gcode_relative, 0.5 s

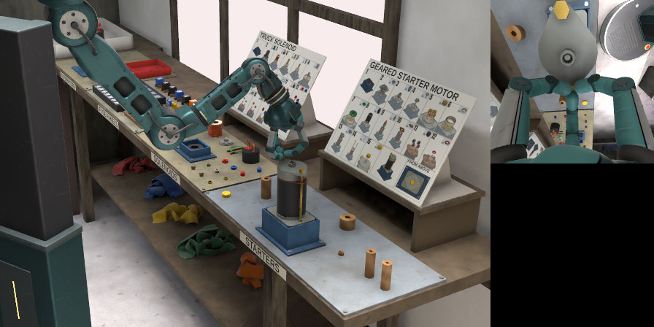R 451 -330 212, 1 0 -100, -41 91 -1, 5, tips 0 -10 134, 11 6 137, -9 5 134. Base. Camera -1070 -1146 951, 78 48 -40, 52 -85 0

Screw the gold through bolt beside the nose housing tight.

G91 G1 X0.0 Y-0.2 Z3.6 A-0.2 B0.3 C-50.9 S8.6
M100 (thumb) 0.0 -1.3 2.7
M100 (index) -1.3 -0.7 -0.6
M100 (middle) -2.1 1.1 2.8
